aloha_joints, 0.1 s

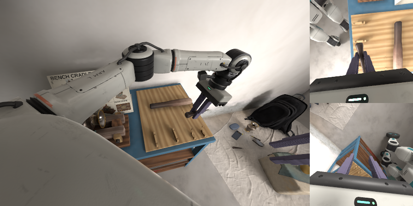R joints 100 61 -106 97 -74 73 127, 477 -279 175, 2 26 -96, -100 7 0, 56. L joints 90 1 -92 58 -84 104 16, 486 34 182, -22 17 -96, 66 75 -1, 18. Torso joints 354. Base. Head 31 47. Camera 138 41 582, 58 35 -74, 52 -86 0
[1.571, 0.026, -1.600, 1.017, -1.466, 1.812, 0.274, 0.14, 1.748, 1.062, -1.848, 1.694, -1.287, 1.270, 2.213, 0.44, 0.354, 0.000, 0.000, 0.000, 0.544, 0.828]

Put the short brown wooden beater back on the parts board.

[1.571, 0.026, -1.600, 1.015, -1.465, 1.812, 0.281, 0.00, 1.749, 1.059, -1.848, 1.692, -1.287, 1.272, 2.215, 0.44, 0.354, 0.000, 0.000, -0.065, 0.543, 0.828]
